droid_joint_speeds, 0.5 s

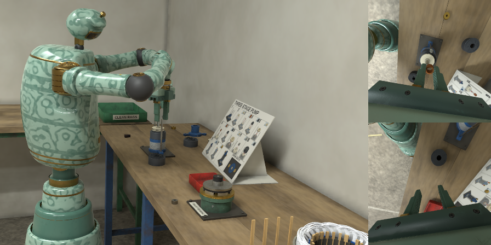R joints 97 36 -79 115 138 -125 -17, 412 -129 1070, 0 0 -100, 64 77 0, 42. L joints 109 41 -93 119 -115 110 -32, 403 152 1071, 0 0 -100, 96 28 0, 19. Torso joints 340. Base. Camera 381 -1840 1412, 7 98 -20, 100 -6 5

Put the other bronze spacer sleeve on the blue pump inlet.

[-0.32, 0.64, 0.39, 0.10, 0.12, -0.30, -1.14, 0.61, -0.01, -0.06, 0.01, -0.03, 0.00, 0.00, 0.03, 1.00, 0.001, 0.000, 0.000, 0.000]
